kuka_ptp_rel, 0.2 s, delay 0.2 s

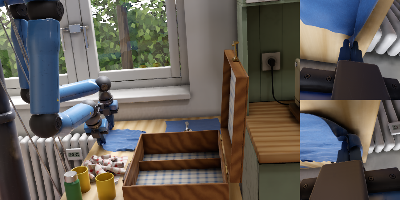R joints -48 -24 111 4 -53 169, 285 32 24, 32 44 -84, -84 54 -3, 6. L joints -13 -11 106 -12 -91 -110, 388 192 27, 12 19 -97, -84 54 0, 6. Torso joints 770. Base. Camera -185 -1514 659, 41 87 -28, 89 -45 -10

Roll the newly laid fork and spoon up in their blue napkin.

R: PTP_REL {A1 -0.45, A2 0.30, A3 -0.18, A4 -0.53, A5 -0.53, A6 0.82}
R: GRIP(0.2)
L: GRIP(0.3)
